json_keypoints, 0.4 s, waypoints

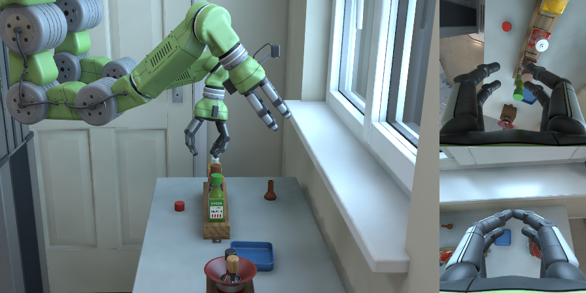R 630 -300 397, 61 0 -79, 0 -100 0, 0, tips 18 -6 146, 18 7 145, -18 24 146, -18 -24 146. L 459 15 209, -16 -14 -98, 95 25 -19, 44, tips 19 30 147, 18 -30 147, -18 -30 147, -18 30 146. Base. Camera 504 -1448 719, 0 95 -32, 100 0 1
{"right": {"points": [556.8, -299.8, 491.7, 630.1, -289.9, 396.7, 630.1, -309.9, 396.7], "thumb": [18.2, -6.4, 145.7], "index": [18.4, 6.7, 145.1], "middle": [-18.4, 23.9, 146.2], "ring": [-18.4, -24.0, 146.1]}, "left": {"points": [477.5, 32.6, 326.4, 489.0, 23.5, 203.1, 428.5, 7.4, 215.1], "thumb": [18.8, 30.2, 146.8], "index": [18.4, -29.5, 146.6], "middle": [-18.4, -29.9, 147.0], "ring": [-18.4, 29.6, 146.4]}, "base": [0.0, 0.0, 0.000]}

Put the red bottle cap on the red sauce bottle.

{"right": {"points": [556.2, -299.6, 492.2, 629.6, -289.9, 397.2, 629.6, -309.9, 397.3], "thumb": [18.2, -4.2, 144.8], "index": [18.4, 4.7, 144.5], "middle": [-18.4, 23.4, 146.5], "ring": [-18.4, -23.6, 146.4]}, "left": {"points": [425.5, 45.2, 295.2, 429.2, 64.3, 172.6, 400.4, 7.6, 179.6], "thumb": [18.8, 30.3, 146.9], "index": [18.4, -29.0, 146.3], "middle": [-18.4, -30.2, 147.0], "ring": [-18.4, 29.7, 146.4]}}
